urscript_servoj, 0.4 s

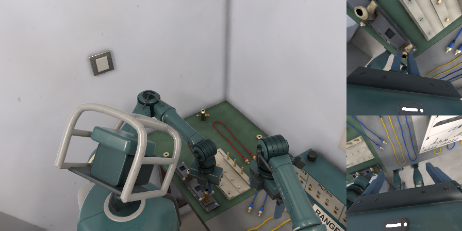R joints 99 22 -74 98 -78 108 -101, 413 -51 267, 0 0 -100, 0 -100 0, 110. L joints 91 54 -99 129 -95 83 -64, 342 183 81, 1 0 -100, 64 -77 0, 17. Torso joints 351. Base. Camera -5 -517 1096, 26 73 -64, 92 -39 -8
servoj([1.7356, 0.3814, -1.2922, 1.7069, -1.3637, 1.8814, -1.7615]) # right
rq_move(0) # right
servoj([1.5813, 0.9386, -1.7207, 2.2588, -1.6613, 1.4568, -1.1185]) # left
rq_move(216) # left
set_torso([0.351])
set_base([0.000, 0.000, 0.0000])

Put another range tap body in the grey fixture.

servoj([1.5595, 0.9367, -1.7330, 2.2542, -1.6894, 1.4411, -1.1171]) # left
rq_move(235) # left
